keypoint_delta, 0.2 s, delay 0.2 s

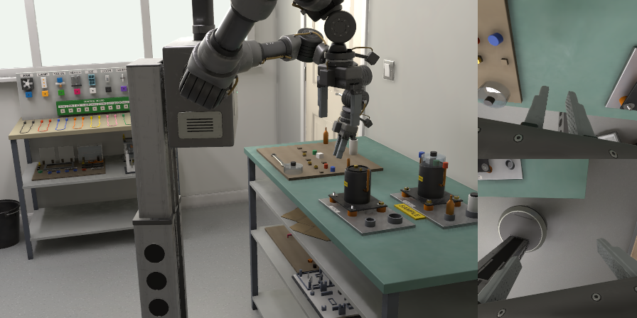R 228 274 1291, 0 100 0, 47 0 -88, 110. L 342 547 1928, -28 96 -3, 12 0 -99, 26. Base. Camera 666, -1 28 96, 100 3 0

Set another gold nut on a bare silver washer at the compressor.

R500500500 L473531601496497495489497494 B500500500
